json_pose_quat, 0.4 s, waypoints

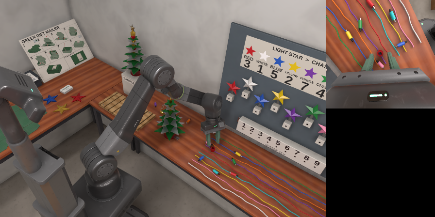R 517 -320 62, -18 -22 -96, -81 59 2, 40. Base. Camera -365 -581 1112, 62 39 -68, 53 -85 0
{"arm": {"position": [0.517, -0.320, 0.062], "rotation": [0.133, 0.451, -0.881, 0.057], "gripper": 0.040}, "base": [0.000, 0.000, 0.000]}

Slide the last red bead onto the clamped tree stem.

{"arm": {"position": [0.516, -0.325, 0.042], "rotation": [0.120, 0.428, -0.894, 0.056]}}
